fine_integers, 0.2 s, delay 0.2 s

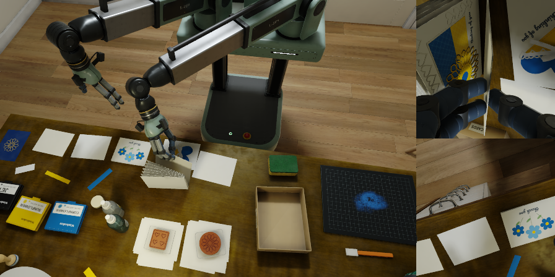R 529 -456 944, 0 0 -100, 26 97 0, 126, tips 0 -75 146, 12 74 147, -12 74 147. L 660 -195 844, 46 39 -80, -89 26 -38, 0, tips 0 9 145, 12 -6 147, -12 -6 147. Camera 1015 46 1642, -48 -14 -87, -19 98 -5
52945,-45578,94435,4074,31130,0,12610,0,-7490,14558,1152,7363,14674,-1151,7363,14674,66011,-19455,84424,-16041,19132,51,0,0,886,14526,1151,-596,14684,-1152,-557,14657

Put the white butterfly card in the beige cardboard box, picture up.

52942,-45568,94446,4076,31130,-6,12610,0,-7487,14560,1151,7361,14675,-1152,7361,14675,64238,-18782,86296,-15962,19213,216,9,0,-81,14051,1152,213,14283,-1152,226,14333
